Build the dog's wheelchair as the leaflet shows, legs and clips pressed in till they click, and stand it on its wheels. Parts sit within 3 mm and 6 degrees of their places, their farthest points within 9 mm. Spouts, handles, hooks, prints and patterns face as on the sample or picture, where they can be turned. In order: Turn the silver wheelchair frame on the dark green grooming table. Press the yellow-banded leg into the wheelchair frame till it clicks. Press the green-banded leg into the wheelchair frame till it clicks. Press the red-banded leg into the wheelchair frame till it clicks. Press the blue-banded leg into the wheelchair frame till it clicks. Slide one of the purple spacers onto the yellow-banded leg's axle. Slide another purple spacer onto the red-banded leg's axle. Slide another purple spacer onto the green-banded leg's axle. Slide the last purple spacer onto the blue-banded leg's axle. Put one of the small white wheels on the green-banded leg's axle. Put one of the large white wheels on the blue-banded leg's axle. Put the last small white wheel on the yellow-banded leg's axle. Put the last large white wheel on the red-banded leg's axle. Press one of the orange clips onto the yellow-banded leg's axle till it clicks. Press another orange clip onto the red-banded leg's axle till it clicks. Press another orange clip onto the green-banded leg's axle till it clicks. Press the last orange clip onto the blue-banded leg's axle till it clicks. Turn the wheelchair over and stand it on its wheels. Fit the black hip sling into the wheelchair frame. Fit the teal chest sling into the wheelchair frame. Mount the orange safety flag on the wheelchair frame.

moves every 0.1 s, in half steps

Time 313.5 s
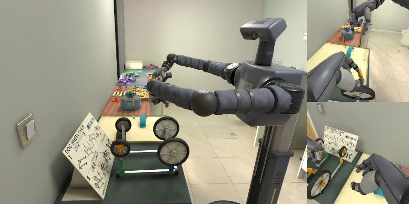C520 R508589563507587451401500486016t515525625i515569626m506543574r490540566l478539560e600566623 L517602518555578530548500412009t515470624i515438625m507455562r490457556l478458551e544563416

L502498501
hold
hold
hold
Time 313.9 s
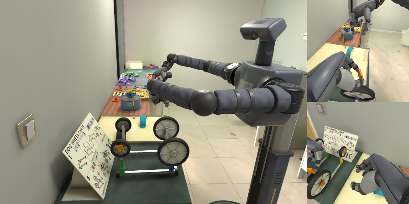C520 R508589563507587450401500486016t515525625i515569626m506543574r490540566l478539560e600566623 L517602518555578530547500412009t515470624i515438625m507455562r490457556l478458551e544563416

L502494475499492502500
L506488448499482502500
L510486422499472502500
L513486403496466502500e544452390
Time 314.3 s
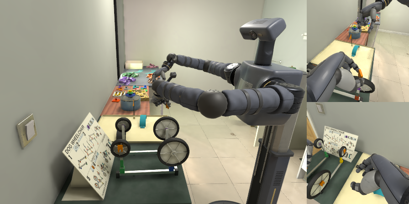C520 R508589563507586450401500486016t515525625i515569626m506543574r490540566l478539560e600566623 L518600506549579537561499421009t515470624i515438625m507455562r490457556l478458551e548559402

L516492395495464504500e556446390
L519500397497464505500e564448399
L522508401497464505500
L523512402498464506500
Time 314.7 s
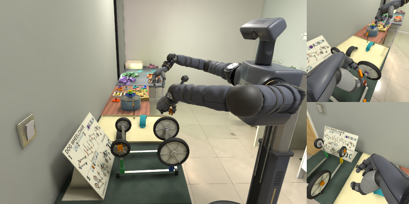C520 R508589563507586450401500486016t515525625i515569626m506543574r490540566l478539560e600566623 L522600483533582547581501441009t515470624i515438625m507455562r490457556l478458551e562547380

L522516401501464506500
L519516401502464504500
L514514405506464502500
L509516412507464500500e581526439
